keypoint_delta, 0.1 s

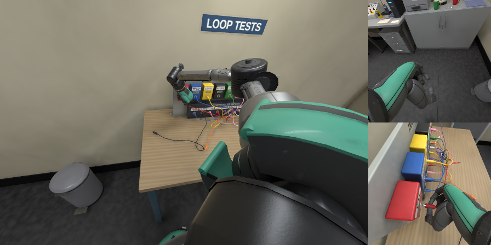R 18 392 688, -25 85 47, 95 31 -5, 0, tips 16 35 106, 19 56 108, 7 45 62, -10 43 56, -22 42 51. L -564 383 -171, -13 89 43, 79 -17 59, 10, tips 18 -29 106, 18 -65 108, 6 -44 74, -10 -41 66, -22 -39 60. Base. Head -52 37. Camera 559, 4 64 77, 100 -6 0

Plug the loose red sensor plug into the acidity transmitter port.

R498499505506502500498499500t505517490i504483488m500500500r500499500l500500500 L500500500504499502497500497t500500501i500500500m500501500r500500499l500500500 E501500
